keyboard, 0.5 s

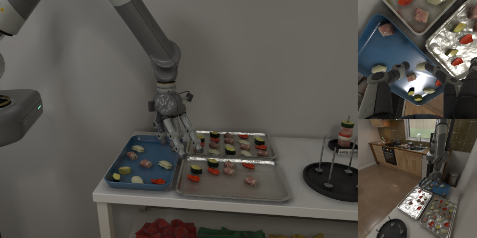R -36 417 899, 2 100 -2, 57 -3 -82, 38, tips 0 -32 176, 30 125 157, 0 29 178, -30 123 159. Base. Camera 491, 0 35 94, 100 1 0

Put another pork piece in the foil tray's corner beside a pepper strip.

> a114 f11 w25 e9 x1
